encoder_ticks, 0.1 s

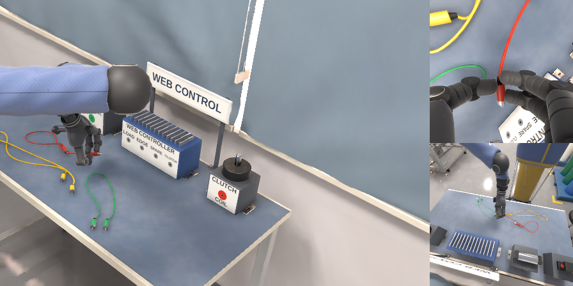R joints 97 40 -116 122 -61 -32 132, 724 -163 891, 44 4 -90, 72 58 38, 5, tips 0 -17 158, 15 7 160, -15 15 160. Torso joints 734. Camera -152 -1418 1925, 66 54 -52, 69 -71 13
3157,2502,724,3440,1354,1682,3545,5,0,-17,158,15,7,160,-15,15,160,734

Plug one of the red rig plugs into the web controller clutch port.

3168,2561,696,3429,1405,1646,3308,0,0,-2,149,15,-5,152,-15,2,153,734
